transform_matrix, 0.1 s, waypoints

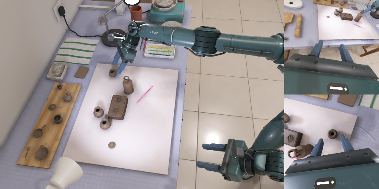R 476 -744 67, 51 -15 -85, -27 -96 1, 55. L 484 -192 127, 43 -75 -50, -87 -50 -1, 55. Camera 777 -41 854, -31 -51 -80, -82 58 -6
right matrix: 0.817 -0.271 0.509 0.476 -0.227 -0.963 -0.148 -0.744 0.530 0.005 -0.848 0.067; gripper: 0.055
left matrix: 0.246 -0.866 0.435 0.484 -0.441 -0.499 -0.746 -0.192 0.863 -0.008 -0.505 0.127; gripper: 0.055

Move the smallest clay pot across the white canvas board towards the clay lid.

right matrix: 0.779 -0.338 0.528 0.495 -0.276 -0.941 -0.195 -0.755 0.563 0.007 -0.826 0.043
left matrix: 0.245 -0.867 0.433 0.484 -0.443 -0.498 -0.746 -0.192 0.863 -0.009 -0.506 0.127
